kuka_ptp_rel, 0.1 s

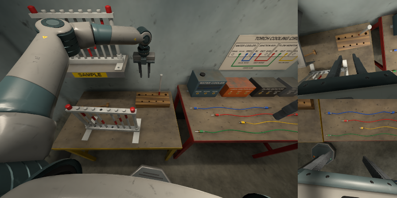R joints 6 101 4 117 105 -94 27, 411 -538 481, 0 0 -100, 0 -100 0, 128. L joints 102 23 -106 81 -82 78 -117, 712 127 391, 9 1 -100, 11 -99 0, 42. Torso joints 826. Base. Camera 132 9 827, 64 10 -76, 15 -99 0

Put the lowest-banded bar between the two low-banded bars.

L: PTP_REL {A1 -0.68, A2 -3.38, A3 0.08, A4 -5.32, A5 -0.46, A6 0.07, A7 -1.69}
